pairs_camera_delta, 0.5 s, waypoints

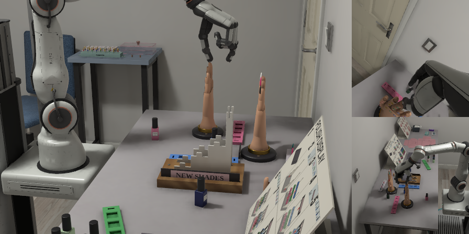R 146 -205 1639, 1 94 34, 100 -1 -1, 24, tips 21 36 176, 22 99 178, 9 62 105, -14 57 93, -31 55 85. Base. Camera 627, -1 -94 -33

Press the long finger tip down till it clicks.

position x=+0 y=+23 z=+7 rotation rx=-1.2 ry=+0.3 rz=-0.1 grip=+2 thumb thumb_x=+0 thumb_y=-2 thumb_z=+1 index index_x=-1 index_y=+0 index_z=+0 middle middle_x=+0 middle_y=+0 middle_z=+0 ring ring_x=+0 ring_y=+0 ring_z=+0 little little_x=+0 little_y=+0 little_z=+0 | base forward=+0 left=+0 turn_left=+0.0
